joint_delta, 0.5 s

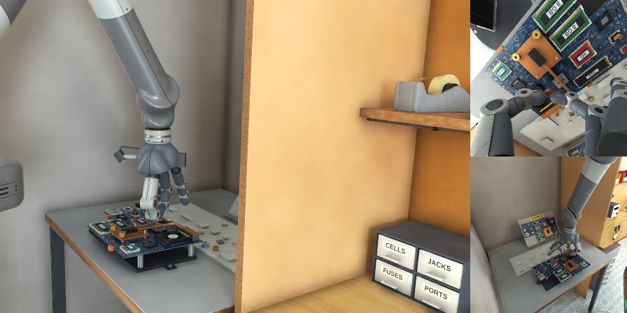R joints 13 26 -14 127 5 32 -60, 444 -182 93, 1 0 -100, 97 24 1, 6, tips 0 -17 158, 30 116 164, 0 13 160, -30 116 164. Torso joints 780. Base. Camera -464 -777 437, 90 40 -18, 41 -91 4

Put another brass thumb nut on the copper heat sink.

R494473501551502476507496t500502499i500500500m500499499r500500500 B500500500
